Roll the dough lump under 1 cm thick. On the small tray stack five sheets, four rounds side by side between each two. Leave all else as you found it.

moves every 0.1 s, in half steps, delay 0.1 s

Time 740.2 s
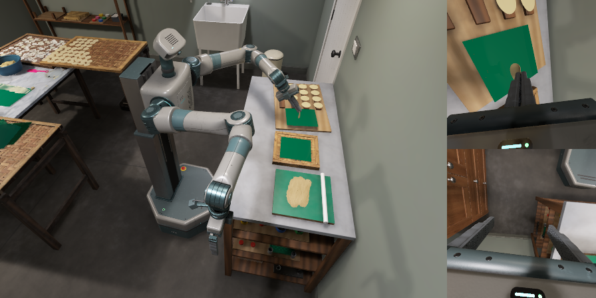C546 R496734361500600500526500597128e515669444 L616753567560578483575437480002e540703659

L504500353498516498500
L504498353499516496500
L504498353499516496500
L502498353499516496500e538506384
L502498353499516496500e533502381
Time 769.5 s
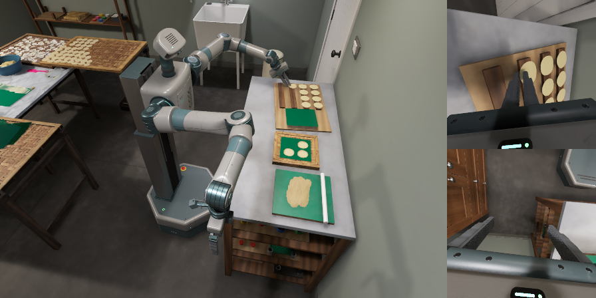C546 R497734362500600500526500597128e515669444 L619771669560580494580440493003e498700696

L498494500500500500497
hold
hold
L496498497502500500506
hold
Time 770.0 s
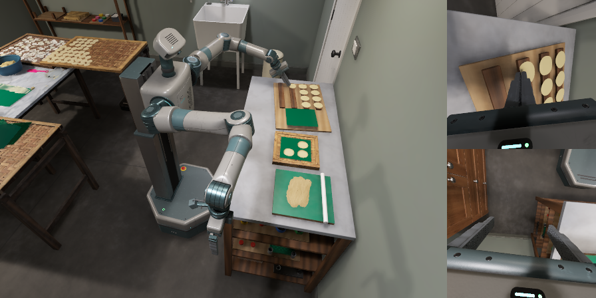C546 R496734361500600500526500597128e515669444 L619771670560580494580440492002e498700697

hold
hold
L498496500
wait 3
L498480500
L496460497
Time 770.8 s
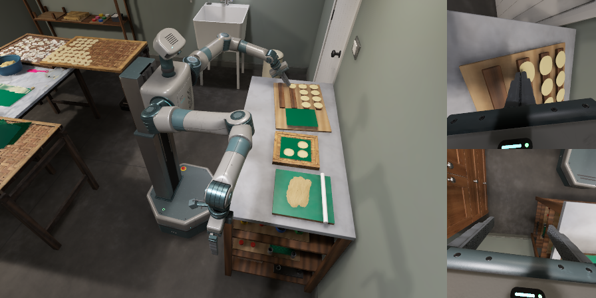C546 R496734361500600500526500597128e515669444 L619771669559580495580440492002e498700697

L497424492
L495400479
L494404443498504498500
L489432406498508498500
L485464373498512498500
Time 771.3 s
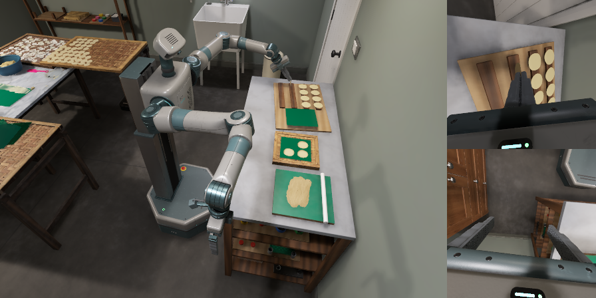C546 R496734361500600500526500597128e515669444 L619755664560580494579440492002e498698697

L485484359500512498500
L484494354500512498500e548502476
L484496354498512498500
L482496352498512498500
L482496352498512498500
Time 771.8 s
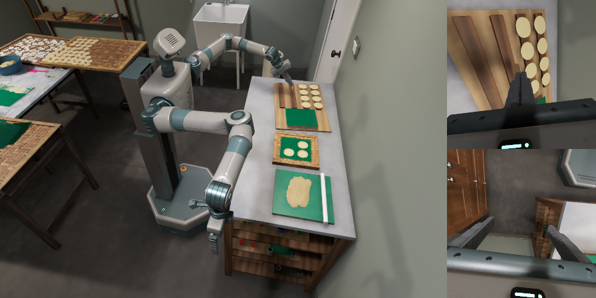C546 R496734361500600500526500597128e515670444 L616753639560579489578439486002e504698693

L482498352498514498500
L482498354498514498500
L482498354498514498500
L482498354498512498500e575508438
L484498352498512498500e578508430
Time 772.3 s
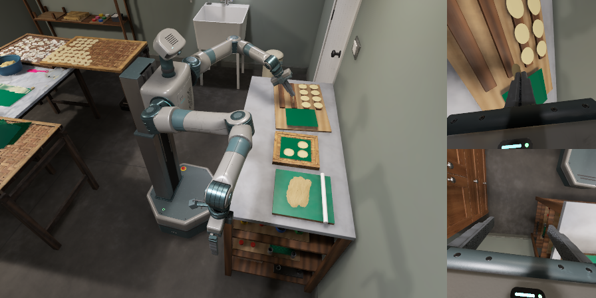C546 R496734361500600500526500597128e515670444 L613753608560578483575437479002e517700685

L484498352498512498500e579504424
L482496354498512498500
L482498354501512496500
L482498354500512498500
L482498354498514498500
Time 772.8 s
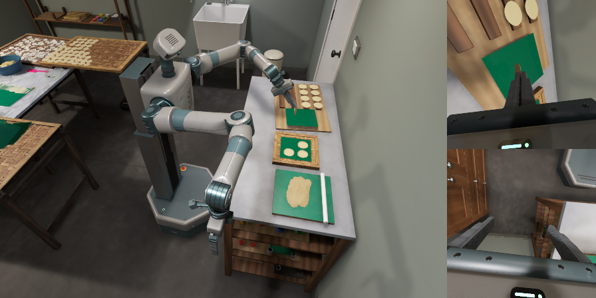C546 R496734361500600500526500597128e515670444 L610753578560577477572436474002e532702670

L482498354498512498500
L482498356499512496500
L482498354499512496500e560508387
L484496354499512496500
L482496354498512498500
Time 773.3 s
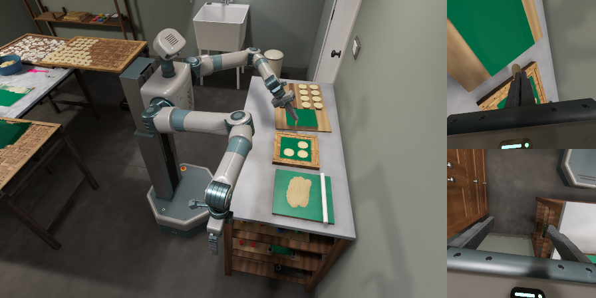C546 R496734361500600500526500597128e515669444 L606753545559576471568435467002e548704644

L481502360498512498500
L477516376498512498500
L471532403498510498500
L458542452
L444546496
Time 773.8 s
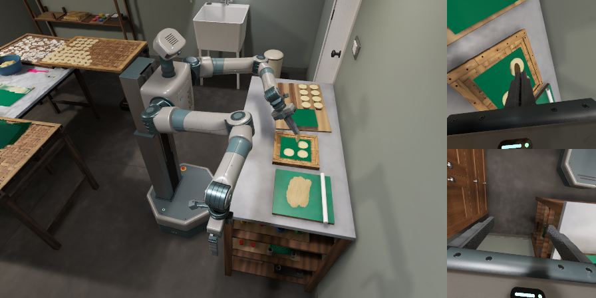C546 R496734361500600500526500597128e515669444 L602756518557575467565434463002e554709625

L440546524e490526525
L445546533e488526527
L456544528
L467540520
L480526513502500500500
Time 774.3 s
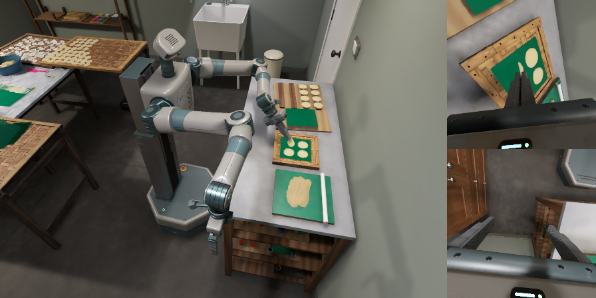C546 R496734361500600500526500597128e515669444 L592765522558574466564433462002e552713630

L489512507502500500512
hold
hold
L498498502
hold
